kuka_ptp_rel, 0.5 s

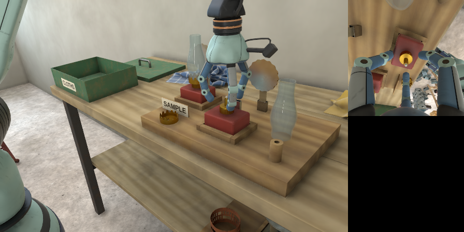R joints 13 13 96 3 60 169, 459 -100 121, 0 0 -100, -100 4 0, 62, tips 0 -39 147, 34 19 147, -34 20 147. Torso joints 144. Base. Camera 47 -516 370, 48 76 -44, 82 -56 -8

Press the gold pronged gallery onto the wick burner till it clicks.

PTP_REL {A1 -2.76, A2 -4.81, A3 1.26, A4 -0.76, A5 3.29, A6 -28.26}
GRIP(62.8)
